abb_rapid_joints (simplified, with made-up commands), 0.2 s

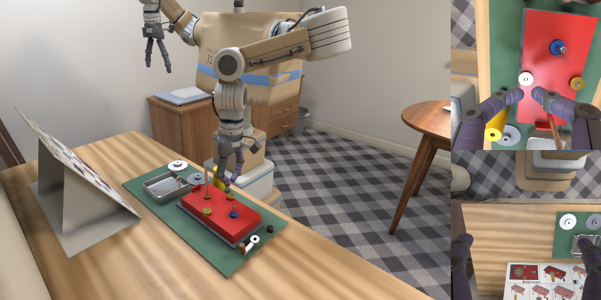R joints 143 21 -104 120 -69 45 101, 288 -153 338, 0 0 -100, 0 100 0, 126, tips 0 -74 146, 0 74 147. L joints 105 46 -116 105 -72 5 -23, 381 335 112, 0 1 -100, 99 17 0, 8, tips 0 15 142, 0 -10 141. Torso joints 504. Base. Camera 801 765 522, -60 -65 -47, -73 68 0
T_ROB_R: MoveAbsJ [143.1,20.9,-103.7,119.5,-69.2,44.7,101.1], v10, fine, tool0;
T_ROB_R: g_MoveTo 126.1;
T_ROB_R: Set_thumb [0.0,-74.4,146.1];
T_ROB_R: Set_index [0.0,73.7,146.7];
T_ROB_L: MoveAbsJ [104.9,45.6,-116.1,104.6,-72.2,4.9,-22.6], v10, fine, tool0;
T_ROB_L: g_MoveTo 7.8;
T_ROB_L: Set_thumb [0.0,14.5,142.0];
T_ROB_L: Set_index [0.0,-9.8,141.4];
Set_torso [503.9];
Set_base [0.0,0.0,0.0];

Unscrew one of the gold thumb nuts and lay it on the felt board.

T_ROB_R: MoveAbsJ [143.2,20.9,-103.7,119.6,-69.2,44.7,101.2], v10, fine, tool0;
T_ROB_R: Set_index [0.0,73.6,146.8];
T_ROB_L: MoveAbsJ [104.8,45.9,-115.9,104.7,-71.9,5.2,-22.9], v10, fine, tool0;
T_ROB_L: g_MoveTo 28.9;
T_ROB_L: Set_thumb [0.0,23.2,146.2];
T_ROB_L: Set_index [0.0,-22.7,146.9];
Set_base [-0.1,0.0,0.0];
